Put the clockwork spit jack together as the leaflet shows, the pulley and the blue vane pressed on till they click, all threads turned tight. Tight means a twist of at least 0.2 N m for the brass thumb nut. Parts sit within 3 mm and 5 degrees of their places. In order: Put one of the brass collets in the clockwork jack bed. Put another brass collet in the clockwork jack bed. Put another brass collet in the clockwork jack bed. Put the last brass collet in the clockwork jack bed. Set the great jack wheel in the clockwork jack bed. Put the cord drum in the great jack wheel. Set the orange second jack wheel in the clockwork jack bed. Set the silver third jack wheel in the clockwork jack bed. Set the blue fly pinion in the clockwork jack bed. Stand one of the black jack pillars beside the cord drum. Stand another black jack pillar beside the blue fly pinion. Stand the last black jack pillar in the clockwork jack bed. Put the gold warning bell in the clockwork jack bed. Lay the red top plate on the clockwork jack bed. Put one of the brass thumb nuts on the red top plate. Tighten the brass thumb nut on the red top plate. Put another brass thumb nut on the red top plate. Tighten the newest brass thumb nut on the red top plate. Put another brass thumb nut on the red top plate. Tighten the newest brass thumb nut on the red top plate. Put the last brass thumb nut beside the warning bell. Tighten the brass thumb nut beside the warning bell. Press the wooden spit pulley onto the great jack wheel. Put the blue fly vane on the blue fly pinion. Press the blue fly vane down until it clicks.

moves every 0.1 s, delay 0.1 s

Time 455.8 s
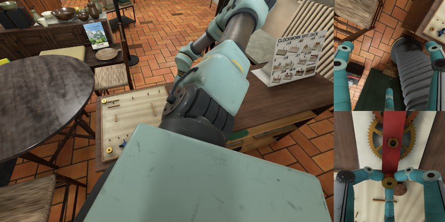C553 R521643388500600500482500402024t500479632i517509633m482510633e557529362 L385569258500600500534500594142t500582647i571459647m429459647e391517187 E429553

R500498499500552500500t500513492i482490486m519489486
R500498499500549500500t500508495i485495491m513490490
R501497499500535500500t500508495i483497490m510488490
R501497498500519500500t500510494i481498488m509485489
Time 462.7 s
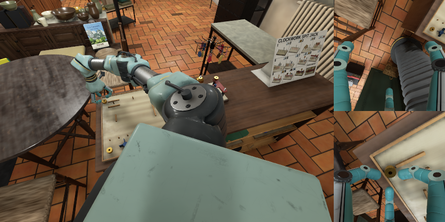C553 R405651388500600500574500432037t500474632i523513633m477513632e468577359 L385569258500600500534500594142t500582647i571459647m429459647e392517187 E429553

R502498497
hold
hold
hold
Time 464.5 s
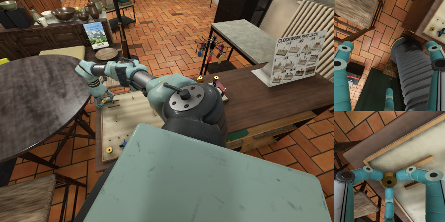C553 R405659388500600500573500432028t500478632i519511633m481511633e466581357 L385569258500600500534500594142t500582647i571459647m429459647e392517187 E429553

Rt500503500i496498500m504498500
Rt500498500i501500500m502499500
Rt500502498i496498497m504498497
Rt500505496i492495494m508496494
Rt500505497
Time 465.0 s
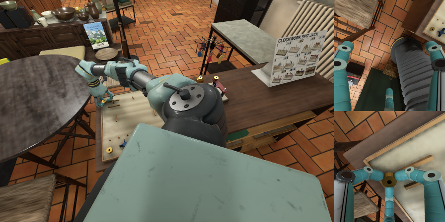C553 R405659388500600500573500432024t500479632i517510633m484509633e466581357 L385569258500600500534500594142t500582647i571459647m429459647e392517188 E429553

R502489498500499500500i493496496m507496496
R502475498500497500500
R503461498500495500500
R507454498500492500500
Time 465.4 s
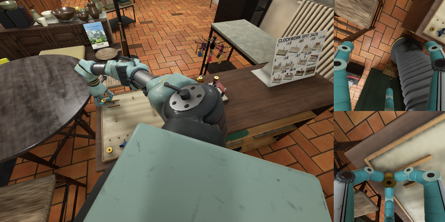C553 R405657388500600500574500433021t500480631i516509632m484509632e468579358 L385569258500600500534500594142t500582647i571459647m429459647e392517187 E429553

R515456499500489500500t500504498i492497496
R527464500500488500500t500505497i491496495m508496495
R539474501500487500500t500506497i490496495m509495495
R551484502499486500500i490495494m510495494
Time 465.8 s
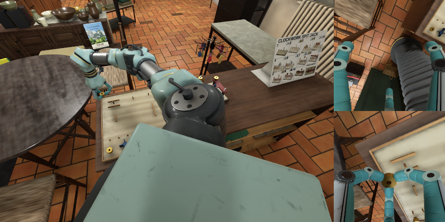C553 R409642388500600500582500442021t500480631i516509632m484508632e476572365 L385569258500600500534500594142t500582647i571459647m429459647e392517187 E429553

R559491503499484500500t500506497
R565494503499483500500
R568494503500482500500
R569494502500482500500
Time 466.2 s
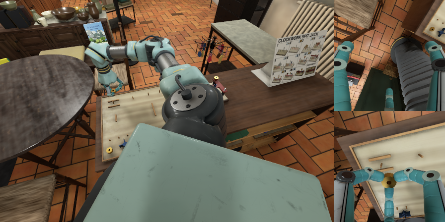C553 R428639389500600500591500458021t500481631i516509632m484508632e497568372 L385569258500600500534500594142t500582647i571459647m429459647e392517187 E429553

R569493502500482499500
R569493503499482499500
R569493503499482500500
R569494503500482500500
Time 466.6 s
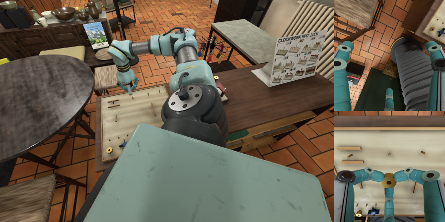C553 R452637390500600500598500479021t500481631i516509632m484508632e519562375 L385569258500600500534500594142t500582647i571459647m429459647e392517187 E429553

R569494503500482500500
R569494503500482500500
R569494504500482500500
R569494503500482500500
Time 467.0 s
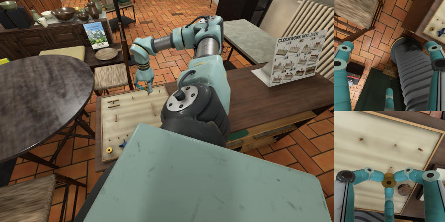C553 R475636392500600500600500501021t500481631i516509632m484509632e539551372 L385569258500600500534500594142t500582647i571459647m429459647e391517187 E429553

R569494503500482499500
R569494503499483499500
R569493504499483500500
R569494503500482500500e533475477
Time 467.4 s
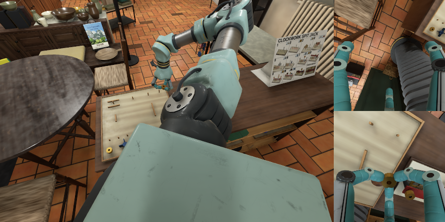C553 R499634393500600500597500522021t500481631i516509632m484509632e554539365 L385569258500600500534500594142t500582647i571459647m429459647e391517187 E429553

R569494504500482500500e531480477
R569494503500482500500
R569494503500482500500
R569494503500482500500
